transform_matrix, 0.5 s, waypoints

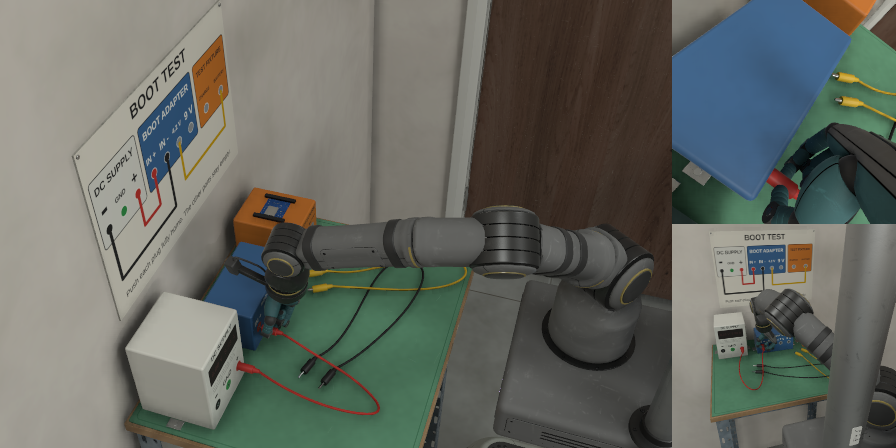R 553 175 31, 20 48 -85, -6 -86 -50, 1, tips 14 30 89, 15 48 91, 5 38 52. Base. Camera 160 953 1061, 25 -70 -67, -95 -32 -1
matrix: 0.978 -0.056 0.201 0.553 -0.149 -0.862 0.484 0.175 0.146 -0.503 -0.852 0.031; gripper: 0.001; thumb: 0.014 0.030 0.089; index: 0.015 0.048 0.091; middle: 0.005 0.038 0.052
base: 0.000 0.000 0.000

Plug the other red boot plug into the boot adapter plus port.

matrix: 0.978 -0.052 0.204 0.564 -0.147 -0.862 0.485 0.178 0.151 -0.504 -0.850 0.032; gripper: 0.000; thumb: 0.018 0.050 0.077; index: 0.020 0.029 0.075
